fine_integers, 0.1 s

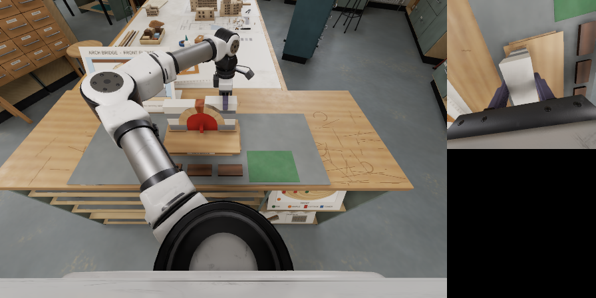R 801 -8 173, 0 1 -100, -100 1 0, 49. Base. Head 0 55. Camera 242 0 633, 57 0 -82, 0 -100 0
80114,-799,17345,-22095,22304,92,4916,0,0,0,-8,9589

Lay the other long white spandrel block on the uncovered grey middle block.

80108,-796,17222,-22093,22301,79,4037,-1,7,0,1,9589
